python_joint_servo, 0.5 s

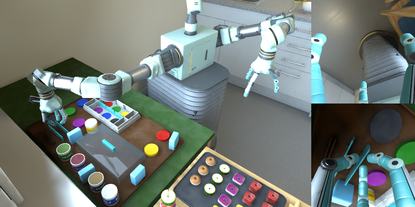R joints 113 70 66 71 45 116 -100, -71 -764 824, 0 0 -100, -16 99 0, 18, tips 0 -17 147, 15 9 146, -14 9 146. L joints 115 11 -89 88 -106 119 -51, 452 -12 946, 0 0 -100, 0 -100 0, 142, tips 0 82 147, 71 -41 147, -71 -41 147. Torso joints 160. Base. Camera 816 -891 1547, -60 48 -63, 64 77 -2
right.servo_j([1.979, 1.219, 1.146, 1.232, 0.780, 2.030, -1.750])
right.gripper.move(0.018)
right.move_thumb(0.000, -0.017, 0.147)
right.move_index(0.015, 0.009, 0.146)
right.move_middle(-0.014, 0.009, 0.146)
left.servo_j([2.010, 0.189, -1.552, 1.538, -1.842, 2.070, -0.893])
left.gripper.move(0.142)
left.move_thumb(0.000, 0.082, 0.147)
left.move_index(0.071, -0.041, 0.147)
left.move_middle(-0.071, -0.041, 0.147)
torso.move(0.160)
base.move(0.000, 0.000, 0.000)

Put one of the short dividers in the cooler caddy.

right.servo_j([1.959, 1.218, 1.190, 1.243, 0.798, 1.990, -1.732])
right.gripper.move(0.017)
right.move_thumb(0.000, -0.015, 0.147)
right.move_index(0.014, 0.008, 0.147)
right.move_middle(-0.013, 0.008, 0.147)
